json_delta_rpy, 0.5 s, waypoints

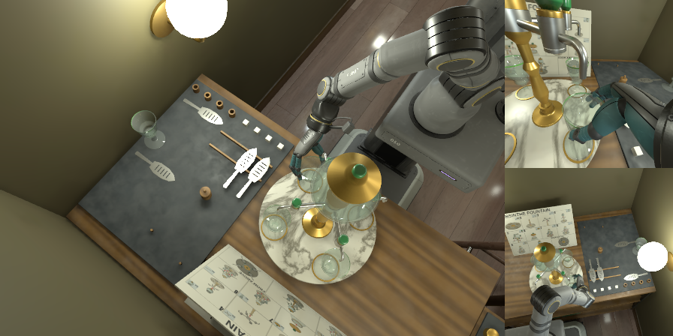R 370 -181 125, 23 55 -80, 86 -50 -9, 57, tips 13 5 105, 19 77 106, 6 72 106. Base. Camera 728 -105 1044, -27 -21 -94, -61 79 0

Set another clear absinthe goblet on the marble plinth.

{"arm": {"position": {"x": -11.0, "y": 5.9, "z": -4.7}, "rotation": {"roll": -3.3, "pitch": -5.7, "yaw": 0.3}, "grip": 0.52, "thumb": {"thumb_x": 0.2, "thumb_y": 21.0, "thumb_z": -2.0}, "index": {"index_x": 0.1, "index_y": -5.8, "index_z": 0.9}, "middle": {"middle_x": -0.1, "middle_y": -14.4, "middle_z": -2.4}}}
